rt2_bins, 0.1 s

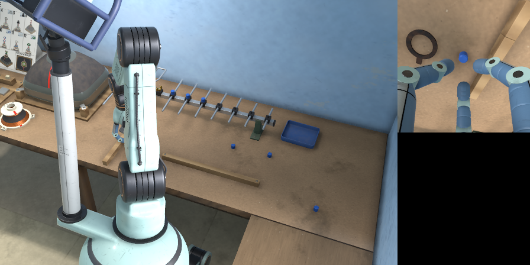R 258 221 789, 0 0 -100, 13 99 0, 28, tips 0 -22 147, 19 11 147, -19 11 146. Base. Camera -751 -471 1915, 68 28 -68, 38 -92 0

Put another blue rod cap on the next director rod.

0 128 128 128 128 128 128 204 128 128 128 128 128 128 128 128 128 128 128 128
